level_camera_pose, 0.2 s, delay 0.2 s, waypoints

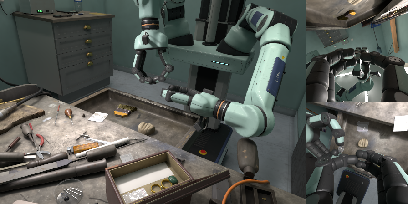R 17 281 703, 11 95 -28, -95 18 26, 0, tips 0 -9 158, 15 5 160, -15 5 160. L 66 295 669, -79 1 61, -59 -31 -75, 10, tips 0 19 159, 15 -15 160, -15 -12 160. Camera 453, 3 45 89, 100 -6 0
R504570426511595472405518526000t500500500i500500500m500500500 L517574417421501561441469425010t500500500i500500500m500500500

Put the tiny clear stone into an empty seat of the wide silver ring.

R500580431506598481410513540000t500501499i500499499m500499499 L517574417420501560442469424000t500497499i500506497m500502499
